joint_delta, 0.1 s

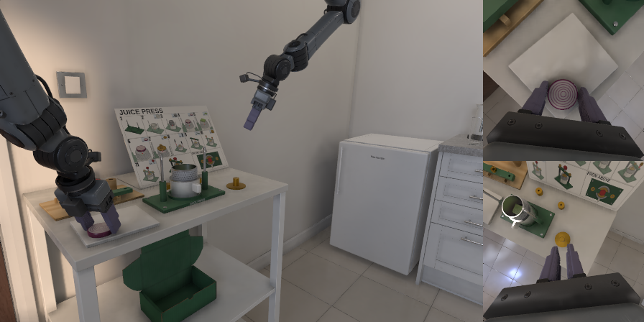R joints 7 75 -85 131 12 -41 -134, 196 -233 219, 35 24 -91, 57 -82 0, 17. L joints -20 50 -45 89 -12 -13 -165, 183 277 28, 24 -35 -91, -82 -57 0, 58. Torso joints 749. Base. Camera -475 495 334, 68 -70 -24, -72 -70 1

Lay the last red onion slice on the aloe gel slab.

L500500500500500500500496 B500500500
